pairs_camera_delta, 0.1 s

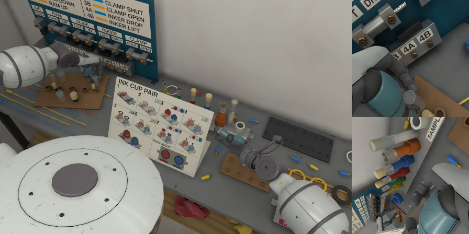R 141 42 1062, -82 -57 10, 4 12 99, 11, tips 24 36 133, 26 80 136, 9 55 93. L -396 -192 1412, -1 60 80, -48 70 -53, 21, tips 21 -35 153, 33 -77 155, 9 -77 154. Base. Camera 1059, 1 -61 -80

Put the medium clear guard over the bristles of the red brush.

R: position x=+0 y=+0 z=+0 rotation rx=-0.2 ry=+0.0 rz=+0.0 grip=-1 thumb thumb_x=+0 thumb_y=+1 thumb_z=+0 index index_x=+0 index_y=+0 index_z=+0 middle middle_x=+0 middle_y=+0 middle_z=+0 | L: position x=+0 y=-5 z=-6 grip=-15 thumb thumb_x=+0 thumb_y=-10 thumb_z=-3 index index_x=-1 index_y=+6 index_z=-2 middle middle_x=-1 middle_y=+5 middle_z=-2 | base forward=+0 left=+0 turn_left=+0.0
